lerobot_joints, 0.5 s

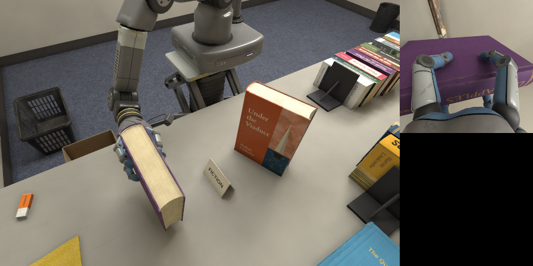R joints 67 70 84 118 78 -110, 410 -416 162, 99 -13 1, -10 -73 67, 62, tips 0 -41 122, 41 0 123, 0 35 122, -34 0 122. Torso joints 198. Camera 701 -469 579, -56 35 -75, 51 86 2
{"j1.pos": 67.2, "j2.pos": 70.2, "j3.pos": 83.8, "j4.pos": 117.8, "j5.pos": 77.9, "j6.pos": -109.6, "grip.pos": 49, "thumb_x.pos": 0.0, "thumb_y.pos": -41.0, "thumb_z.pos": 122.3, "index_x.pos": 40.7, "index_y.pos": 0.0, "index_z.pos": 123.0, "middle_x.pos": 0.0, "middle_y.pos": 34.5, "middle_z.pos": 121.8, "ring_x.pos": -34.3, "ring_y.pos": 0.0, "ring_z.pos": 121.5, "t1.pos": 197.9}

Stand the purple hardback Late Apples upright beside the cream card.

{"j1.pos": 65.4, "j2.pos": 78.5, "j3.pos": 83.9, "j4.pos": 125.6, "j5.pos": 91.8, "j6.pos": -118.5, "grip.pos": 37, "thumb_x.pos": 0.0, "thumb_y.pos": -13.3, "thumb_z.pos": 113.5, "index_x.pos": -5.3, "index_y.pos": 2.0, "index_z.pos": 98.0, "middle_x.pos": 2.0, "middle_y.pos": -6.4, "middle_z.pos": 99.3, "ring_x.pos": 5.5, "ring_y.pos": 2.0, "ring_z.pos": 99.7, "t1.pos": 198.1}
